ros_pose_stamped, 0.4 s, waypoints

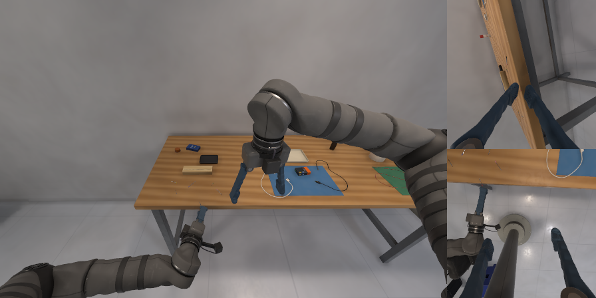R 399 -115 272, 0 0 -100, 17 -99 0, 124. L 517 66 10, 92 -14 -37, -29 41 -86, 13. Camera 107 -4 642, 80 -4 -59, -5 -100 0
right_pose: {position: {x: 0.3995, y: -0.1148, z: 0.2722}, orientation: {x: -0.997, y: -0.083, z: 0.000, w: 0.000}}
right_gripper: {position: 0.1240}
left_pose: {position: {x: 0.5166, y: 0.0659, z: 0.0098}, orientation: {x: -0.414, y: 0.717, z: -0.349, w: 0.439}}
left_gripper: {position: 0.0134}

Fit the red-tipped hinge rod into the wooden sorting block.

left_pose: {position: {x: 0.5346, y: 0.0669, z: 0.0030}, orientation: {x: -0.385, y: 0.677, z: -0.390, w: 0.491}}
